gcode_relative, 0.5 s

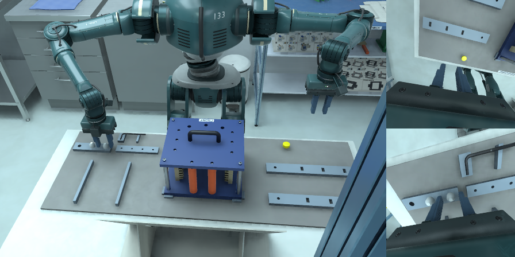R 386 -349 38, 0 0 -100, 0 100 0, 38. L 357 395 209, 0 0 -100, -1 -100 0, 26. Base. Camera 1233 100 901, -74 -10 -67, -10 99 -4

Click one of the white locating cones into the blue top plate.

T1 G91 G1 X-0.2 Y1.5 Z-4.3 A-0.3 B-0.3 C0.0 S0.4
